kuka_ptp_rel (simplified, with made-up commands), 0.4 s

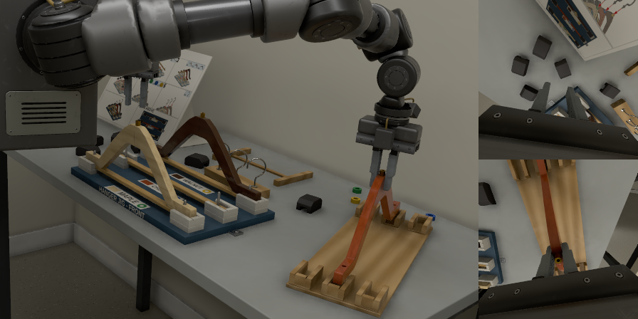R joints 108 21 -128 63 -69 28 -84, 652 -310 976, 0 0 -100, 58 -81 0, 16. L joints 120 65 -124 124 -78 6 14, 402 431 962, 0 0 -100, 74 -67 0, 32. Torso joints 733. Base. Camera -139 -1176 1359, 46 84 -30, 89 -45 9

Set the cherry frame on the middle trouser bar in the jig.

R: PTP_REL {A1 8.66, A2 1.32, A3 0.00, A4 8.20, A5 -3.00, A6 2.98, A7 -9.78}
R: GRIP(0.0)
L: PTP_REL {A1 0.02, A2 -0.08, A3 0.02, A4 0.05, A5 -0.02, A6 0.02, A7 0.12}
